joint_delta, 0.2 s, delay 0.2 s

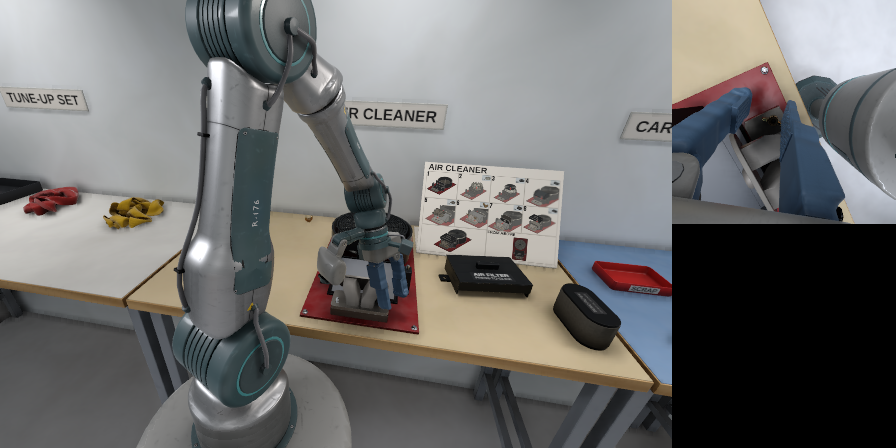R joints 53 7 135 -27 47 -55, 163 -316 71, -31 -14 -94, -38 93 -1, 40. Torso joints 108. Base. Camera -322 -41 536, 85 -27 -45, -29 -96 2

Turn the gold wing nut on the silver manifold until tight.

R488500482513520496500 B500500500
